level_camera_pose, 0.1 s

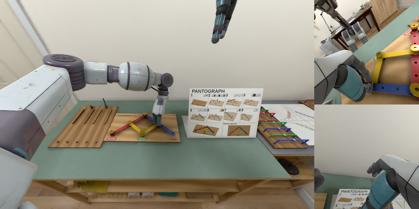R 208 42 434, 0 100 0, 45 0 89, 119, tips 21 -14 152, 30 130 154, 6 130 155. L 6 504 455, 1 100 2, 16 -2 99, 3, tips 26 -49 150, 33 -72 152, 9 -73 154. Base. Camera 571, 0 63 77, 100 0 0
R552510358500600500545500589119t500500500i500500500m500500500 L501626364501600502516498599003t500500500i500500500m500500500 B500500500

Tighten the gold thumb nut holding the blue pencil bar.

R552511359500600500545500589119 L501628364501600502516498599016t495513502i501491502m500492500
